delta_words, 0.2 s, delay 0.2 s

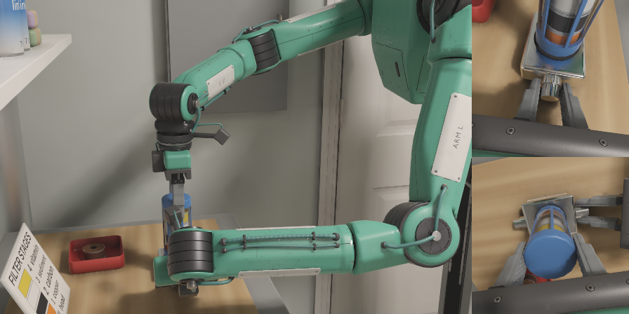R -118 386 981, -1 100 0, 20 0 -98, 56. L -105 510 915, -16 62 76, 98 -1 21, 26. Camera 1387, 0 28 96, 100 1 0

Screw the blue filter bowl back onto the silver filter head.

R down 1 away 1 cw 37 close 10 L right 0 close 26
